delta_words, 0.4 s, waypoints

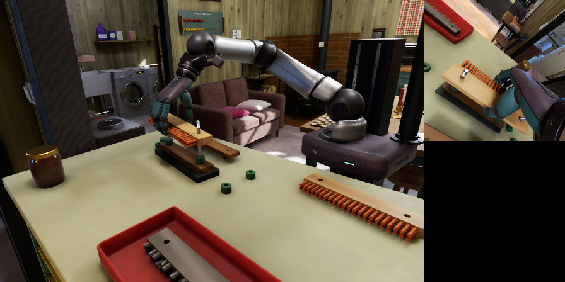R -105 223 710, 1 100 0, -74 1 -67, 64, tips 15 7 124, 20 87 125, 4 86 125, -12 84 121, -28 82 109. Base. Camera 1294, -1 35 94, 100 4 0

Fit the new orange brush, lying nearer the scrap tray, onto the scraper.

R down 30 tipaway 0 close 15t501522498i500487499m500494499r500497500 B500500500
